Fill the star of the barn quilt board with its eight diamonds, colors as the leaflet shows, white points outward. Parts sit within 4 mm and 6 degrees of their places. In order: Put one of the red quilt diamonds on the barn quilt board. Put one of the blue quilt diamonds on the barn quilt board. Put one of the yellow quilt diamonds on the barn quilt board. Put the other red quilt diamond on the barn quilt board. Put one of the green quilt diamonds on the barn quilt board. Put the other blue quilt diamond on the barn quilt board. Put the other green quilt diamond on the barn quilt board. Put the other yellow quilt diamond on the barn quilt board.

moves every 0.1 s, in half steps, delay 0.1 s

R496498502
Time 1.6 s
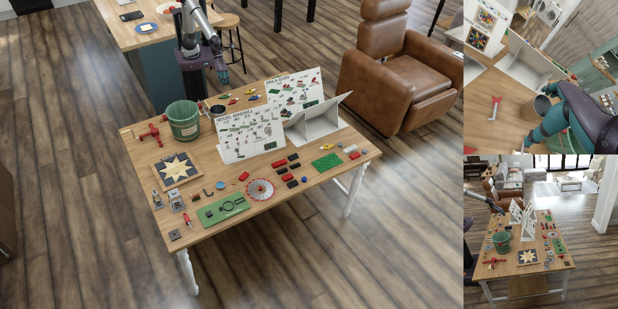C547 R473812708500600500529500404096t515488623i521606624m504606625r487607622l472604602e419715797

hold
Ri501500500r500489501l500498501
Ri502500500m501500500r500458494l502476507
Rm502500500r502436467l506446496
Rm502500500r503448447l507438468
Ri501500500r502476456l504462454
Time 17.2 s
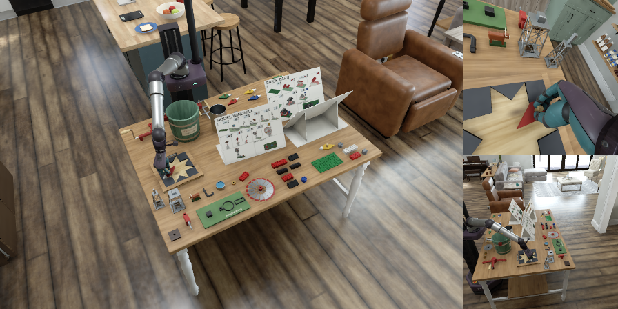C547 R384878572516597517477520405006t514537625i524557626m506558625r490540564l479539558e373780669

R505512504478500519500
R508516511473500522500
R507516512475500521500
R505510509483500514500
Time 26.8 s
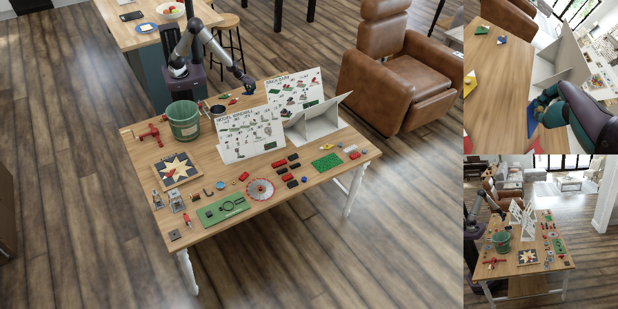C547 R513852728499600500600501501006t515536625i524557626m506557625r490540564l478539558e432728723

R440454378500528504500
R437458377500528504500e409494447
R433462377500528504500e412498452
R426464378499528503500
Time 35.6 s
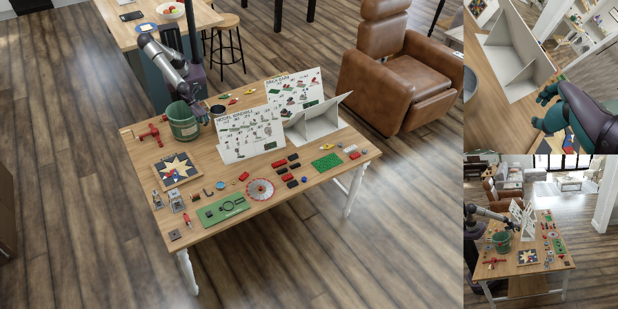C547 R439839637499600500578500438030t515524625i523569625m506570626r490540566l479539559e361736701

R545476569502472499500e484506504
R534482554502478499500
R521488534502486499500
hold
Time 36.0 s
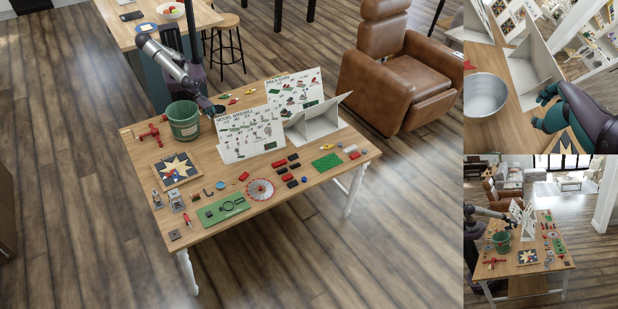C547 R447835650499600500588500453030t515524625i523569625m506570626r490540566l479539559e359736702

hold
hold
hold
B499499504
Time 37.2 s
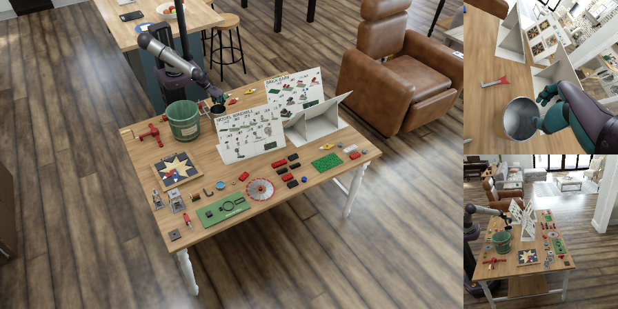C547 R462834678500600500598501479030t515524625i523569625m506570626r490540566l479539559e362737703

B481482565
R498500501 B484485555
B488489543
B492493528
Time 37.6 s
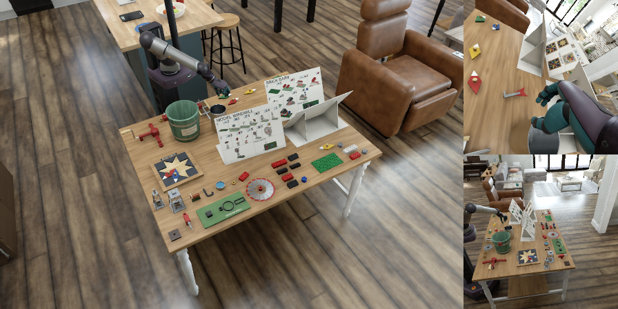C547 R467834698500600500600500497030t515524625i523569625m506570626r490540566l479539559e365737704

B496497513
hold
hold
hold
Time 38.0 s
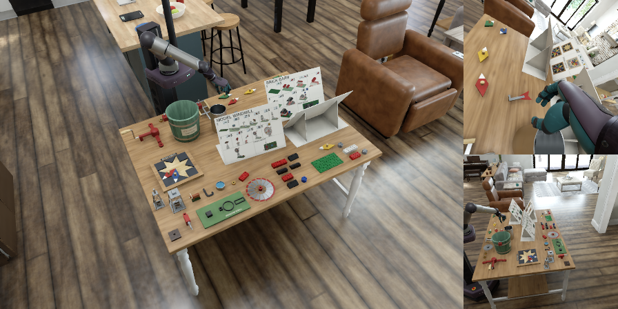C547 R468834702499600500600501501030t515524625i523569625m506570626r490540566l479539559e366737705

hold
R508504518500492500500
R520510537500484500500
R538520561500474500500
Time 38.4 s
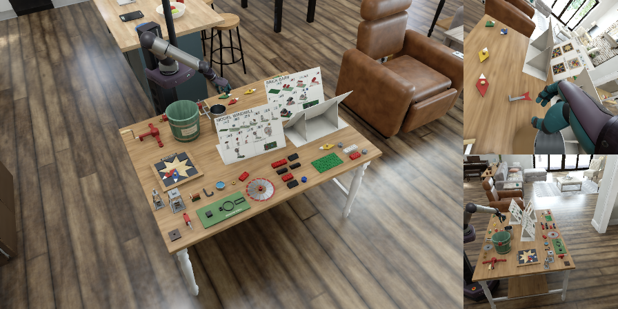C547 R469834703499600500600501503030t515524625i523569625m506570626r490540566l479539559e366737705

R549526580500466500500
R557532596500458500500
R562536605500454500500
R566538608499452498500
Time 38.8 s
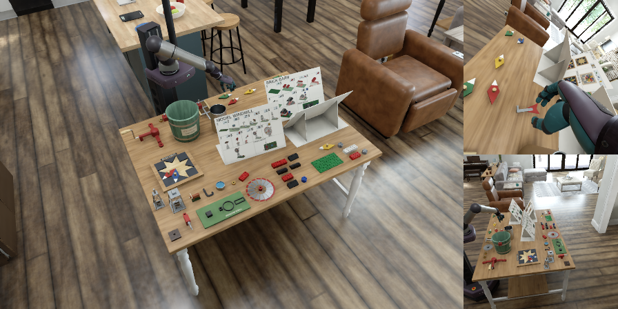C547 R477839716499600500597501523030t515524625i523569625m506570626r490540566l479539559e374741700

R566538608499452498500
R566540608501452497500e600570470
R566542608500454500500e606578476
R566546608502454499500e608584484
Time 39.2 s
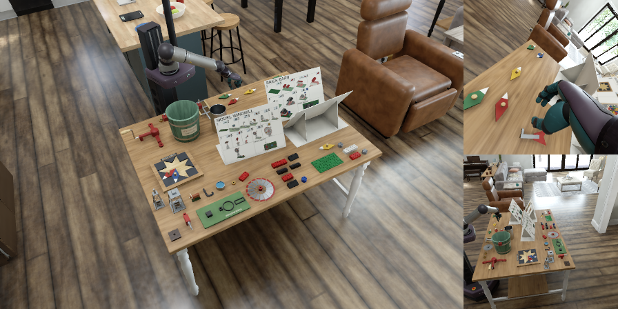C547 R489846734499600500587501549030t515524625i523569625m506570626r490540566l479539559e390751695

R566548608500454500500e612586496
R566552608499452498500e613590506
R566554608499452498500e614594517
R563560607501452497500
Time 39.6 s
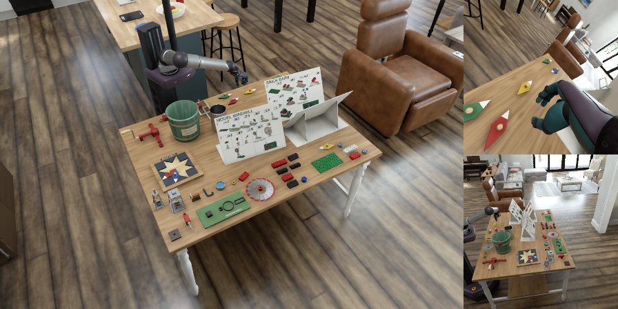C547 R500854752499600500570501571030t515524625i523569625m506570626r490540566l479539559e409765694

R561564603502454499500
R556572595502458499500
R551576584500464500500
R537576564499472498500
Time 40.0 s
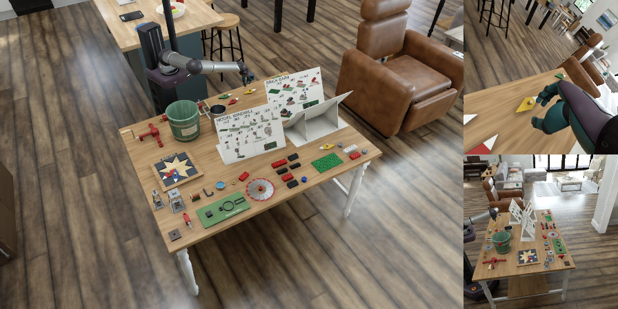C547 R511866769499600500549500587030t515524625i523569625m506570626r490540566l479539559e428782699

R525568546499480498500
R512554526
R504538511
R500520504
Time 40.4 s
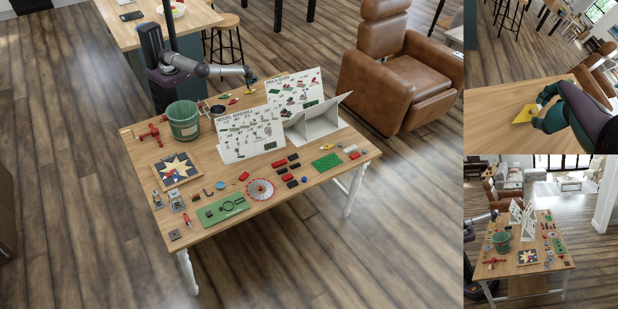C547 R516877776500600499539501592030t515524625i523569625m506570626r490540566l479539559e437793706

hold
hold
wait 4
R496498497
hold
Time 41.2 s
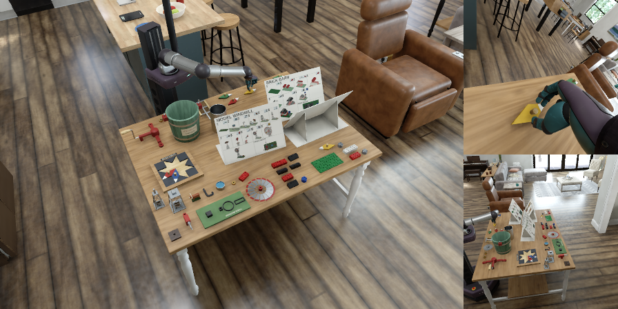C547 R516879777500600500539500592030t515524625i523569625m506570626r490540566l479539559e438795707

hold
hold
R498510501t500506500i500495500m500494500
R501522502502498499500
R501532502t500506500i500494500m500494500
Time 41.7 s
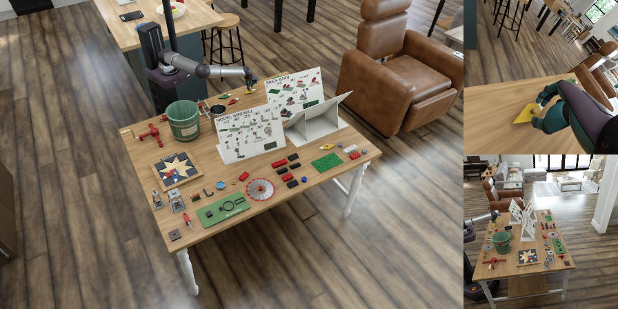C547 R516879776500600500539500592028t515525625i523569626m506569626r490540566l479539559e438795707

R500532500t500505500i500494500m500494500
R498524501500500500500t500505500i500494500m500494500
R496516502t500505500i500494500m500494500
Rt500506500i500494500m500494500
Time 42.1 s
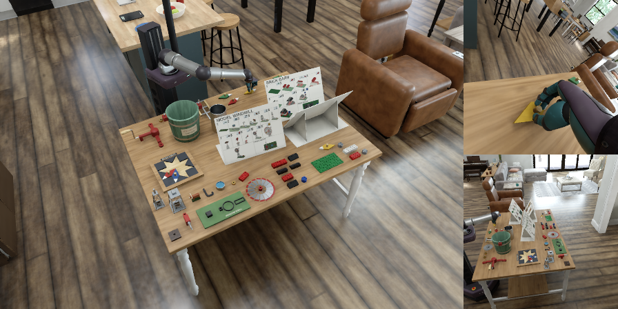C547 R516884777500600500539500592013t515533625i523561626m506560626r490540566l479539559e439799707

R497502499t500506500i500494500m500494500
Rt500507499i500499499m500499499
Rt500505499i500497499m500497499
Rt500505498m500497498r500500499l500500499
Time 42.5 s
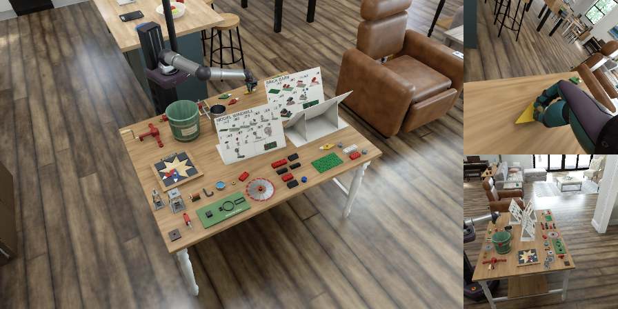C547 R516885777500600500539500592006t515536626i524557626m506557626r490540566l479539559e439799708

R497502499i499496499r500500498
R496490497500502500500l500500498
R495472491500506500500e490482490
R493444479500516500500e477456479
R490418465500526500500e467428473
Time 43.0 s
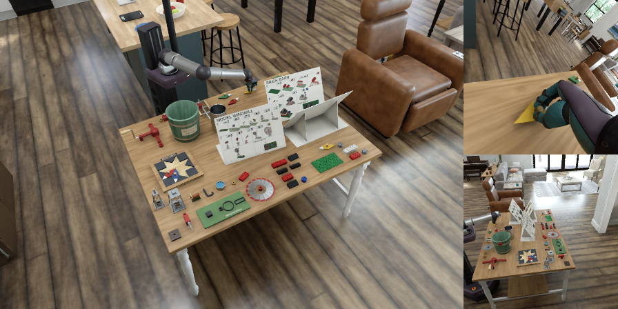C547 R516883776500600500541500591006t515536625i524556626m506556626r490540564l479539558e438798707

R487402448500536500500e453404469
R484396438500542500500e445394471
R480398431500546500500e436388476
R480402426500548500500e434390484
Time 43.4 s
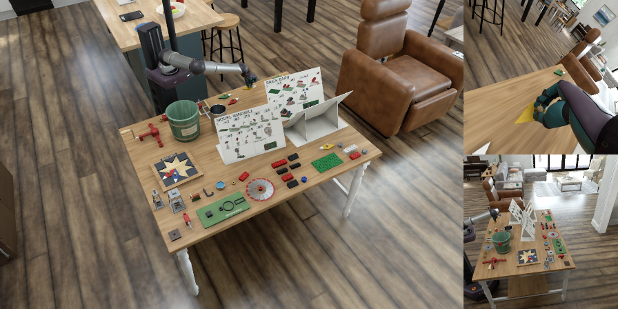C547 R514867767500600500558500581006t515536625i524556626m506556626r490540564l479539557e432784702

R477410421500548500500
R477416417501548502500
R474422411501548502500
R474426407499548503500
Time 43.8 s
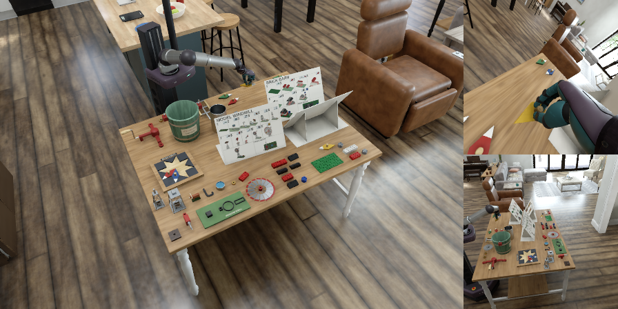C547 R511852754500600500579500562006t515536625i524556626m506556626r490540564l479539557e420766700

R474434403499548503500
R471440397499548503500
R469446394501548502500
R466450389501548502500
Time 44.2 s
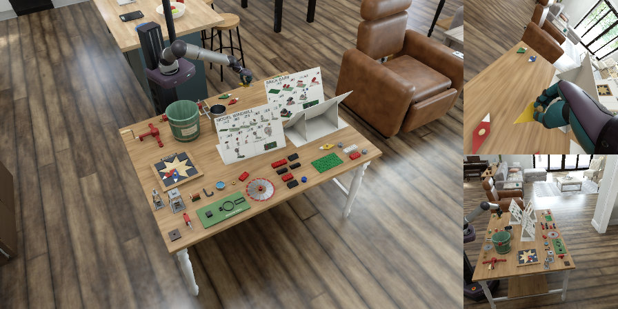C547 R507842737498600501593501537006t515536625i524556626m506556626r490540564l479539557e409751702

R464456385501548502500e440454512
R462460384501546502500
R460466381502546504500
R457468380502548504500
